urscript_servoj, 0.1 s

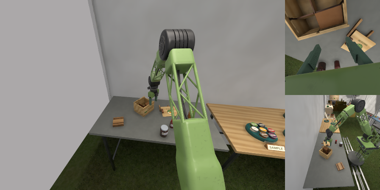R joints -10 40 99 -3 39 -37, 869 137 149, 3 -3 -100, 76 -64 4, 77. Torso joints 683. Base. Camera 29 199 775, 84 5 -54, 5 -100 0
servoj([-0.1771, 0.7006, 1.7365, -0.0506, 0.6753, -0.6538])
rq_move(66)
set_torso([0.683])
set_base([0.000, 0.000, 0.0000])

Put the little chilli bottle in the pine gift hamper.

servoj([-0.1294, 0.6581, 1.8557, -0.0378, 0.6037, -0.7107])
rq_move(142)
set_base([0.000, 0.000, 0.0001])
